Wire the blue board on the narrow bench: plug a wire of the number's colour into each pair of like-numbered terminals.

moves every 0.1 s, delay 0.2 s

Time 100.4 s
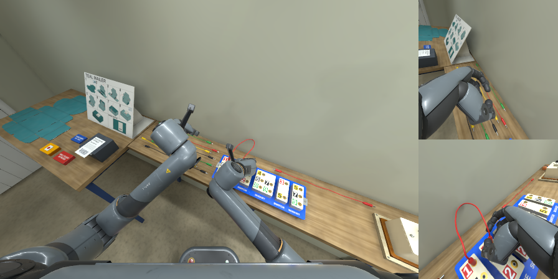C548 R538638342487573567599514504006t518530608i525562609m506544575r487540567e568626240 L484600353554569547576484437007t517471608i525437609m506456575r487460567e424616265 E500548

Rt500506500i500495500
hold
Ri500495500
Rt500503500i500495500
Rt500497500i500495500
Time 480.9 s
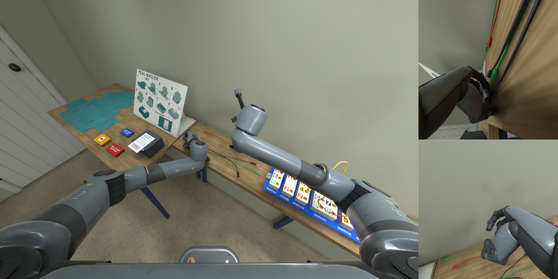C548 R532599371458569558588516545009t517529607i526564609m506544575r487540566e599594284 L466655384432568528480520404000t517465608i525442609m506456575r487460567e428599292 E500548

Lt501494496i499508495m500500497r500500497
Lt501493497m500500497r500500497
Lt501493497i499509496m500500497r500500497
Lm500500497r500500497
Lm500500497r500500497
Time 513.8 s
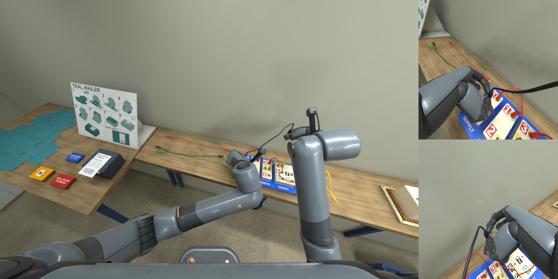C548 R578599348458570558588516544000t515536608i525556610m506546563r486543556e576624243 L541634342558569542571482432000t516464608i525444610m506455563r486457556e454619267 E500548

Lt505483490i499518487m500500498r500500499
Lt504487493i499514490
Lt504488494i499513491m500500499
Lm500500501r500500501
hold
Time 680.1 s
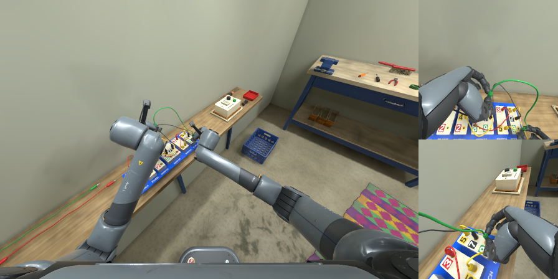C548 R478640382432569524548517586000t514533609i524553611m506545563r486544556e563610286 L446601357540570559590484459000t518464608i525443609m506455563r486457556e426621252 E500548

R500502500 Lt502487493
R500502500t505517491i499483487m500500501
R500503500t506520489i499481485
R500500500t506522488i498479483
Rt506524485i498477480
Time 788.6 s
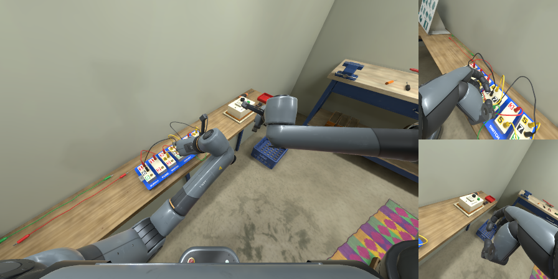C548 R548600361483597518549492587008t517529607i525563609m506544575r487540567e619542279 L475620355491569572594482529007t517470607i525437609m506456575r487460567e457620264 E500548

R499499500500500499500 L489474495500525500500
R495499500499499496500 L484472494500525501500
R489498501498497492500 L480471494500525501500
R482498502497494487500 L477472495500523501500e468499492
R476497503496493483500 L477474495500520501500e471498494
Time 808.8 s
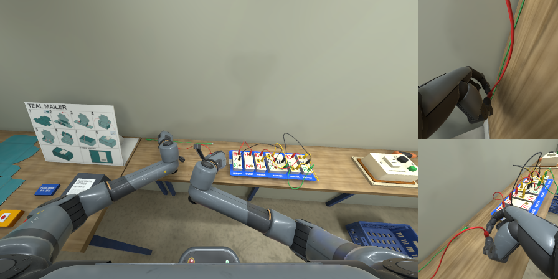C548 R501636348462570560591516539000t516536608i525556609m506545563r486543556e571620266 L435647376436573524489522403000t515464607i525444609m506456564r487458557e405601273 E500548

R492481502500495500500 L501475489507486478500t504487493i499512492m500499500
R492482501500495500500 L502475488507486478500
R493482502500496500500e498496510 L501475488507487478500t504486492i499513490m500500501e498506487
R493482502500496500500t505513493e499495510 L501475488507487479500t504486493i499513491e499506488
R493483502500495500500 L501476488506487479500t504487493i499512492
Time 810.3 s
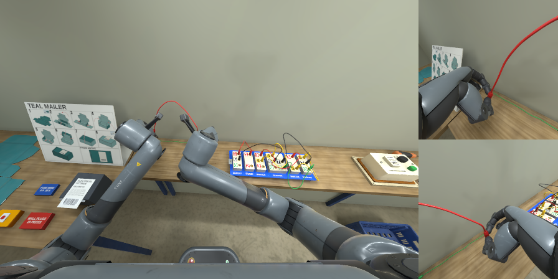C548 R488605350446569547576517563000t517536608i525556609m506545563r486543556e565614279 L440608357524587544581507442000t516465608i525444610m506455563r486457557e412615252 E500548

R495487501500497500500e498494509 L501485491505491485500
R496490501e502493509 L501489493503493489500
R498496500500499500500e503495506 L501494497502496494500
R500499500e502499502 L501498499
hold
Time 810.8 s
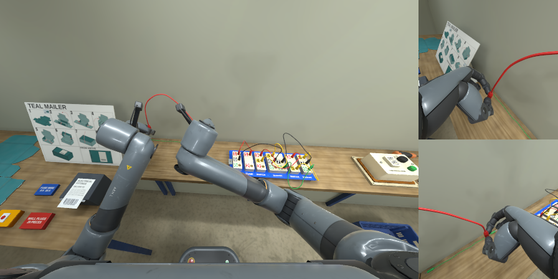C548 R485598351443570544572517568000t517536608i525556609m506545563r486543556e564611285 L441599352540571558589485458000t516465608i525444610m506455563r486457557e421620249 E500548

hold
hold
hold
R500500500 B500500495
B500500485
B500500472
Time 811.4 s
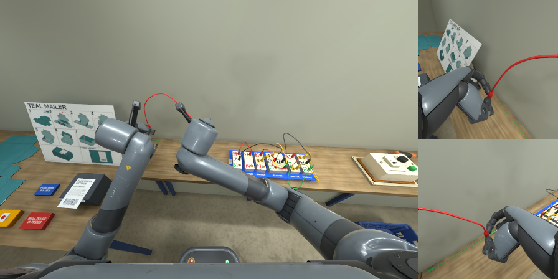C548 R485597351443569543571517568000t517536608i525556609m506545563r486543556e564610285 L441598352540570559590484459000t516465608i525444610m506455563r486457557e422621249 E500548

R502500500 L502500501 B500500459
B500500448
B500500439
R501500500 L501499500 B500500432
R501500500 L501499500 B500500427
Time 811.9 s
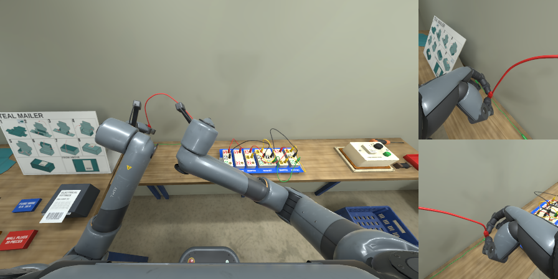C548 R485597351443570543572517568000t517536608i525556609m506545563r486543556e564610285 L442598352540570559590484459000t516465608i525444610m506455563r486457557e422621249 E500548

B500500423
B500500421
B500500421
B500500424
B500500429
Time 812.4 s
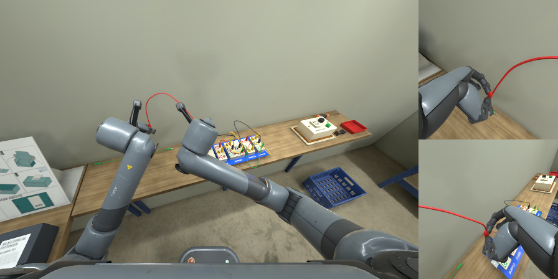C548 R486597351443570543571517568000t517535608i525556609m506545563r486543556e564610285 L442598352540570559590484459000t516465608i525444610m506455563r486457557e422620249 E500548

B500500436
B500500444
B500500454
L499500499 B500500466
R499499499 B500500479
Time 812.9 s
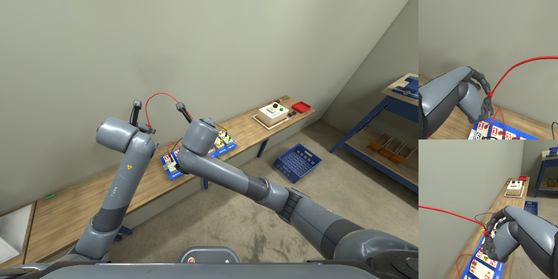C548 R485597351442569543571517568000t517535608i525556609m506545563r486543556e564610285 L442598352540570559590484459000t516465608i525444610m506455563r486457557e422620249 E500548

R498499499 L498500499t505487493i499512491 B500500491
R497500500 L498500499
R498500500
hold
hold
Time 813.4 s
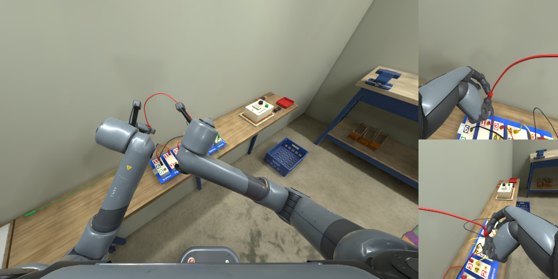C548 R485597351442569543571517568000t517535608i525556609m506545563r486543556e564610285 L441598352540570559590484459000t517465608i525444609m506455563r486457557e422621249 E500548

R501500500
hold
hold
R499508497500499500500 L499500499
R497517494500497500500 L499501497
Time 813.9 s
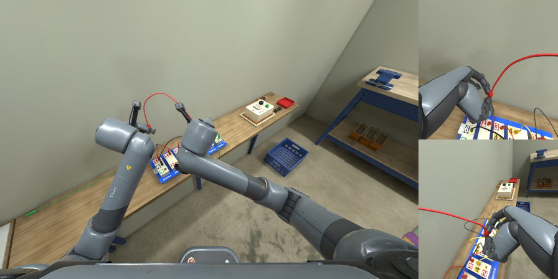C548 R485597351443569543571517568000t517535608i525556609m506545563r486543556e564610285 L441598352540570559590484459000t518465608i525444609m506455563r486457557e422621249 E500548

R496527491500495500500 L498502495
R495535489500494500500e516508484 L498502494
R494540488500494500500e518508483 L497502494
R494541487500493500500e517507482 L497502494
R494542487500493500500e516506482 L497503494
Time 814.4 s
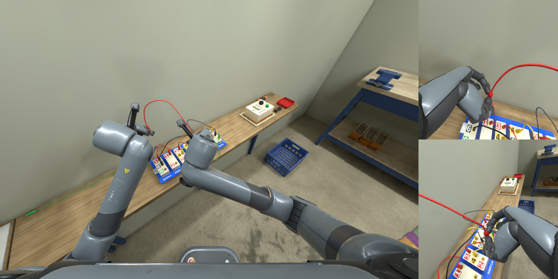C548 R483610347440570539566517573000t517535608i525556609m506545563r486543556e568613280 L440599350540570559590484459000t518465608i525444609m506455563r486457557e422621247 E500548

R494541487500493500500e513505484 L496503492
R493536491500495500500e507504489 L492506484
R491529498500499500500e499503495 L488510476
R487523509500504500500 L489509479e505502469
R484518518500508500500 L493506487e513505481
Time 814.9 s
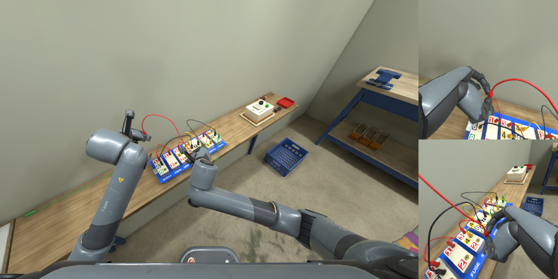C548 R479631341436570533559516579000t517535608i525556609m506545563r486543556e575616272 L437601344540570559590484459000t518465608i525444609m506455563r486457557e421621240 E500548

R486512520500509500500 L497503495e511504492
R490507517500508500500t504516490i499487491
R495503509500505500500t503516492i499485491
Rt502513493i499487492
hold
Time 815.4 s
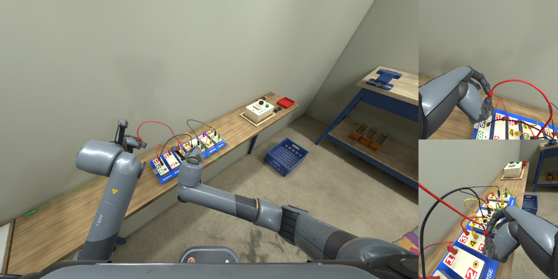C548 R473639349441570540568517571000t517536608i525556609m506545563r486543556e565617274 L435604339540570559590484459000t518465608i525444609m506455563r486457557e424622230 E500548

Rt503514493
hold
hold
hold
L500501500
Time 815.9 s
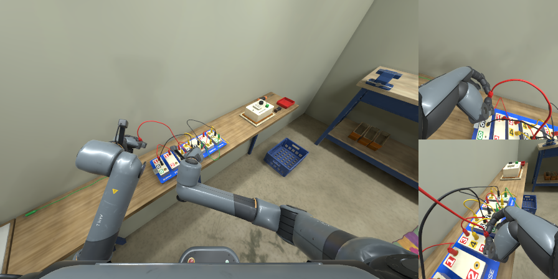C548 R473639349441570541569516571000t516536608i525556609m506545563r486543556e563617275 L435603339540570559590484459000t518465608i525444609m506455563r486457557e424622230 E500548

R500500500
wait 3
R500500500
R500501501
R500503501
R500503501
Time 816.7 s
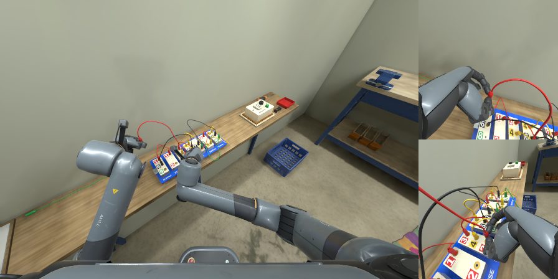C548 R473639349441570541569516571000t516536608i525556609m506545563r486543556e563617275 L435604339540570559590484459000t518465608i525444609m506455563r486457557e424622230 E500548

R500503501
R500502501
R500502500
R500502500
R500502500
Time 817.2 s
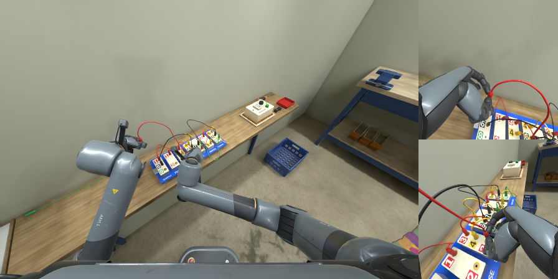C548 R473640350441570541569516571000t516536608i525556609m506545563r486543556e563617275 L435604339540570559590484459000t518465608i525444609m506455563r486457557e424622230 E500548

Lt502486493i499512493
R500502500
R500503500
R500500500t504515492i499486491
Rt504516491i499485490
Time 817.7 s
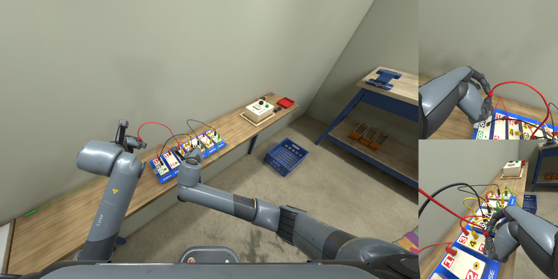C548 R472641350441570541569516571000t516536608i525556609m506545563r486543556e563617275 L435604339540570559590484459000t517465608i525444610m506455563r486457557e424622230 E500548

hold
hold
hold
hold
R500499500t503514493i499487492
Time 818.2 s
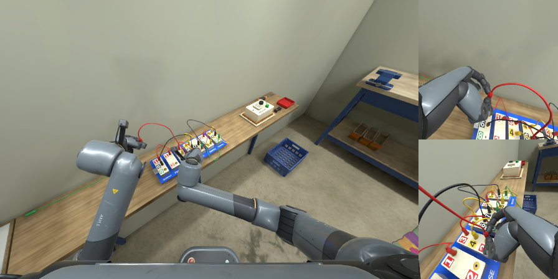C548 R472640350441570541569516571000t516536608i525556609m506545563r486543556e563617274 L435604339540570559590484459000t516465608i525444610m506455563r486457557e424622230 E500548

R499497500
R497497502
R496499503
hold
R499501500
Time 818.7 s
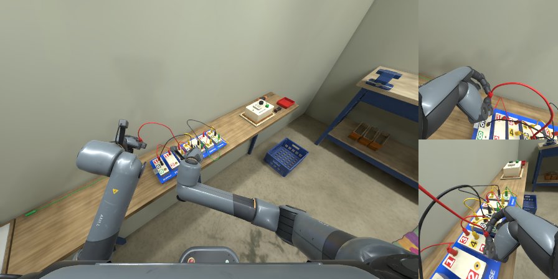C548 R472640350441570541569516571000t516536608i525556610m506545563r486543556e562617275 L435604339540570559590484459000t516465608i525444610m506455563r486457557e424622230 E500548

R500502500
R500502500
R500502500
hold
hold
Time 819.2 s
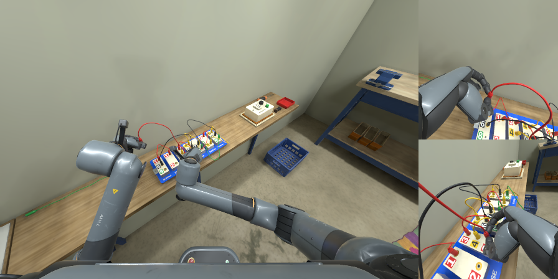C548 R471641351441570541569516571000t516536608i525556610m506545563r486543556e562617275 L435604339540570559590484459000t516465608i525444610m506455563r486457557e424622230 E500548

hold
hold
R500501500t504516491i499485490
R500502500t505519489i499482488
Rt505521487i498480486
hold
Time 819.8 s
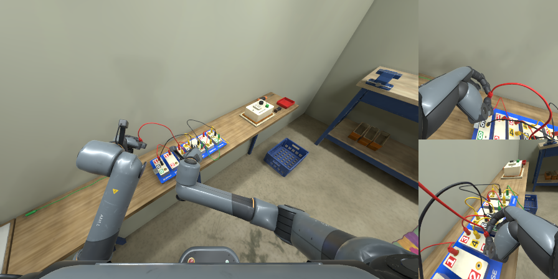C548 R471641351441570541569516571000t516536608i525556610m506545563r486543556e562617275 L435604339540570559590484459000t516465608i525444610m506455563r486457557e424622230 E500548

hold
Rt506525484i498477482
R501502500t506527482i498475480
R501503500
R500504501
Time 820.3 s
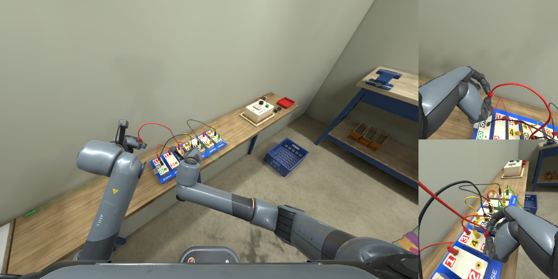C548 R471641351441570541569516571000t516536608i525556610m506545563r486543556e562617275 L435604339540570559590484459000t516465608i525444610m506455563r486457557e424622230 E500548

R500505501i498475479
Lt505487493i499512492
R501506500
R501507501
R500507501
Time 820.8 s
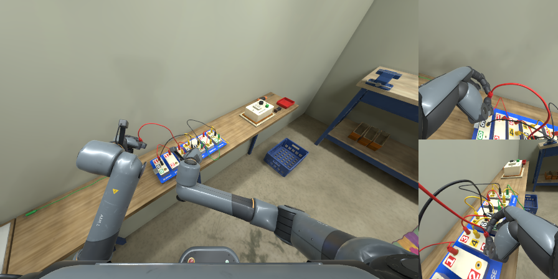C548 R471642351441569541569516571000t515536608i525556610m506545563r486543556e562617275 L435604339540570559590484459000t517465608i525444610m506455563r486457557e424622231 E500548

R500505500t509528480
R500504500
hold
hold
R500502500t509527482i499478482m500499501r500500501
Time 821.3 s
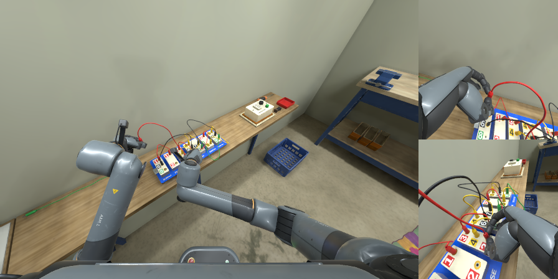C548 R471643351441569541569516571000t513535609i525554609m506545563r486543556e562617274 L435604339540570559590484459000t517465608i525444610m506455563r486457557e424622231 E500548

R500501500t506515491i499488491m500499505r500498504
R500500500t504501498i500502498m500499508r500500506
R500497501t504495499i501507499m500501508r500498508
R498490501t504495499i501508500m500500506r500498507
R496483501t503495499m500500504r500499504
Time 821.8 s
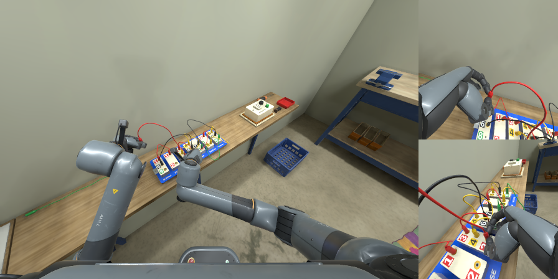C548 R471643351441570541569516571000t515535608i525556608m506544569r487542561e562617274 L435604339540570559590484459000t517465608i525444610m506455563r486457557e424622230 E500548

R497488501t501498500i500502501r500500502
hold
Rt499501500i500499500
Rt499504500i500497500
Rt499506500i499495500
Rt500504500i500495500
